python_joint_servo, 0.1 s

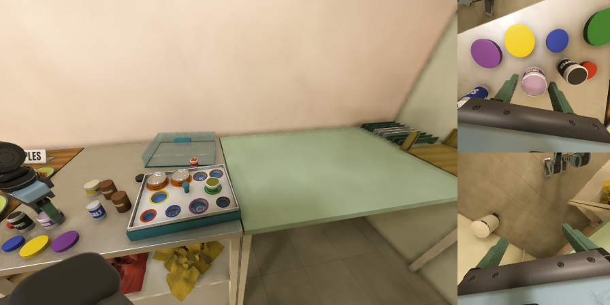R joints 38 126 25 112 136 -101 33, 340 -369 337, 0 0 -100, 0 100 0, 110. L joints 124 121 -93 106 88 -89 -5, 218 661 40, 0 0 -100, -16 99 0, 62. Torso joints 349. Base. Head 30 32. Camera 211 44 451, 74 42 -53, 49 -87 0
right.servo_j([0.655, 2.198, 0.433, 1.961, 2.374, -1.755, 0.576])
right.gripper.move(0.110)
left.servo_j([2.156, 2.111, -1.625, 1.852, 1.542, -1.559, -0.096])
left.gripper.move(0.062)
torso.move(0.349)
base.move(0.000, 0.000, 0.000)
head.move(0.516, 0.562)

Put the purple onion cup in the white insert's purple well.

left.gripper.move(0.045)
